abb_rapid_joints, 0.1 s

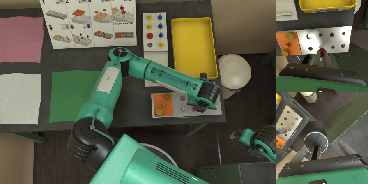R joints 76 56 -78 136 -94 96 -101, 398 -216 1094, 0 0 -100, 0 -100 0, 110. L joints 56 20 -75 109 60 -101 105, 463 12 962, 0 0 -100, 40 -92 0, 12. Torso joints 757. Base. Camera 88 72 2221, 21 15 -97, 57 -82 0
T_ROB_R: MoveAbsJ [76.5,56.3,-77.6,136.1,-94.5,96.1,-101.3], vmax, fine, tool0;
T_ROB_R: g_MoveTo 110.0;
T_ROB_L: MoveAbsJ [56.3,20.4,-75.3,109.3,60.4,-101.2,105.2], vmax, fine, tool0;
T_ROB_L: g_MoveTo 11.7;
Set_torso [757.4];
Set_base [0.0,0.0,0.0];

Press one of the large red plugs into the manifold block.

T_ROB_L: MoveAbsJ [56.1,20.5,-75.4,109.2,60.2,-100.9,105.1], vmax, fine, tool0;
T_ROB_L: g_MoveTo 0.1;
Set_base [0.1,0.1,0.0];
